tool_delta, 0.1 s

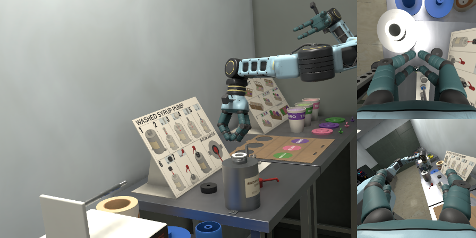R 528 83 1900, -60 7 -79, -70 44 57, 112, tips 19 -66 131, 19 66 131, -19 66 131, -19 -66 131. L 139 392 1445, -17 95 -26, -85 -1 52, 3, tips 19 10 129, 19 -9 129, -19 -14 131, -19 14 130. Base. Camera 1389, -2 21 98, 100 9 0

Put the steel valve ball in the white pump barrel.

R500500500500500500500 L559467511490507532499t500500500i500500500m500504498r500495499
